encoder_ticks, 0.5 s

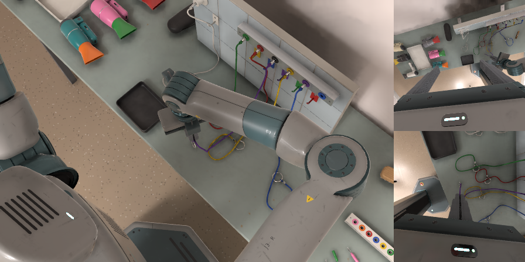R joints 96 -6 -99 106 -88 78 -138, 407 164 141, 1 2 -100, 94 -34 0, 3. L joints -18 137 33 81 133 -102 17, 518 452 556, 0 0 -100, 0 -100 0, 128. Torso joints 708. Base. Camera 220 -206 1185, 18 33 -93, 77 -63 -7
3142,1982,921,3258,1048,2936,474,3,1844,3602,2429,2966,3560,884,2241,128,708,0,0,2048

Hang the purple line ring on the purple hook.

3096,2052,851,3393,957,2906,547,0,1844,3601,2429,2966,3559,884,2240,128,708,0,0,2048
